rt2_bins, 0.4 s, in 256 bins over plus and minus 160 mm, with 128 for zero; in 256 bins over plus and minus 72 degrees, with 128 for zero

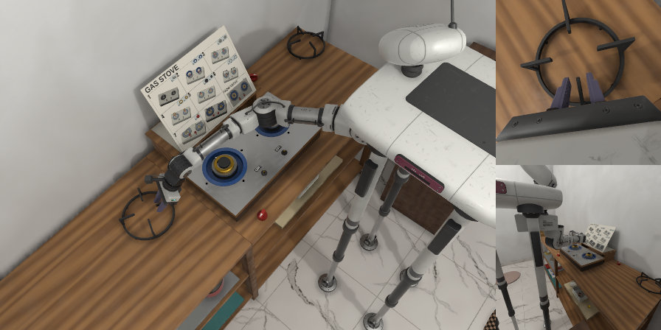R 652 642 857, 20 53 -83, 94 -34 0, 30. Base. Camera -152 835 2263, 42 -33 -85, -69 -72 -6

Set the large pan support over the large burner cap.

0 128 128 124 128 128 128 255 128 128 128
